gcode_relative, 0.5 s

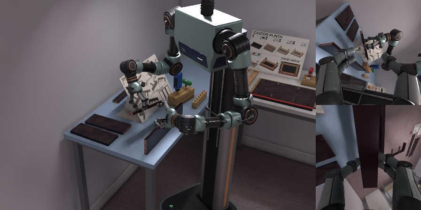R 330 -174 187, -4 44 -90, -36 83 42, 35, tips 0 -25 145, 12 27 146, -12 27 146. L 365 69 290, 1 -96 -28, -25 -27 93, 62, tips 0 40 145, 12 -39 147, -12 -39 146. Base. Camera 1207 1403 1270, -46 -73 -51, -85 53 0

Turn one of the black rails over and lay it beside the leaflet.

T1 G91 G1 X-76.2 Y-41.5 Z-77.2 A-13.1 B-2.5 C1.8 S20.1
T2 G91 G1 X0.0 Y0.0 Z0.0 A0.0 B0.0 C0.0 S61.8
